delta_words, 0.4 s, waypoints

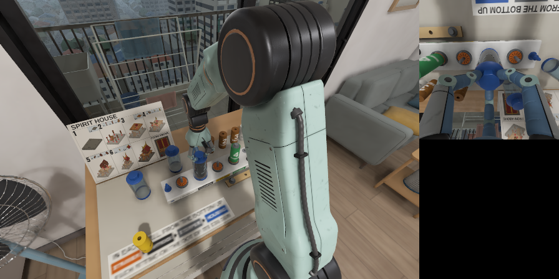R -43 549 459, 0 100 0, -100 0 7, 32, tips 0 -23 145, 21 12 146, -21 13 145. Base. Camera 749, 0 71 70, 100 0 0

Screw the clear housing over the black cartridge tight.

R up 1 cw 46 close 14t500518491i475486485m524486486 B499500500
